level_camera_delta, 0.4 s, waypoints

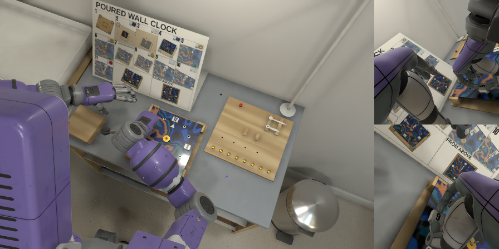R -140 992 391, 0 100 -2, 38 2 92, 7, tips 18 31 107, 19 61 108, 6 45 63, -11 43 56. L -222 894 441, 36 93 12, -88 37 -29, 96, tips 15 9 124, 21 -102 125, 4 -102 125, -12 -103 122. Base. Camera 1033, 0 92 38, 100 0 0

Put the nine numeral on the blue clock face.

R500508500500501500493t500505497i501491496m500500500r500500500 L500500500500499500500t500500500i499500500m500500500r500500500 B500500500
